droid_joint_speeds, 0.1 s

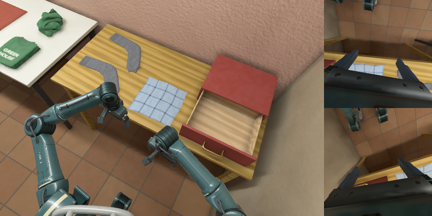R joints 115 5 -89 81 -66 97 -103, 413 51 1008, 0 0 -100, 0 100 0, 110. L joints 106 61 -83 98 103 -110 40, 438 324 989, -1 -2 -100, -1 100 -2, 110. Torso joints 266. Base. Camera 195 -41 1801, 44 25 -86, 57 -82 6

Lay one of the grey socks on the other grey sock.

[0.00, 0.01, 0.00, 0.00, 0.00, 0.00, 0.00, 0.00, 0.00, -0.01, 0.00, 0.00, 0.00, 0.00, 0.00, 0.00, 0.000, 0.080, 0.093, 0.04]
